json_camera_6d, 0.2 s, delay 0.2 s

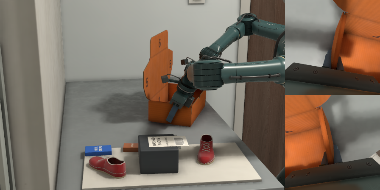R 190 14 1879, -38 83 40, 34 -28 90, 9. L 105 85 1654, -39 82 41, 34 -29 90, 9. Base. Camera 600, -1 -96 -30
{"right": {"position": [0.190, 0.014, 1.879], "rotation": [-0.859, -0.482, 0.174, 0.338, -0.279, 0.899], "gripper": 0.009}, "left": {"position": [0.105, 0.085, 1.654], "rotation": [-0.857, -0.488, 0.167, 0.338, -0.286, 0.897], "gripper": 0.009}, "base": [0.000, 0.000, 0.000]}

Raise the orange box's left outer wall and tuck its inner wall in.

{"right": {"position": [0.190, 0.017, 1.880], "rotation": [-0.859, -0.482, 0.174, 0.338, -0.278, 0.899], "gripper": 0.007}, "left": {"position": [0.105, 0.088, 1.655], "rotation": [-0.857, -0.488, 0.167, 0.338, -0.286, 0.897], "gripper": 0.007}, "base": [0.000, 0.000, 0.001]}
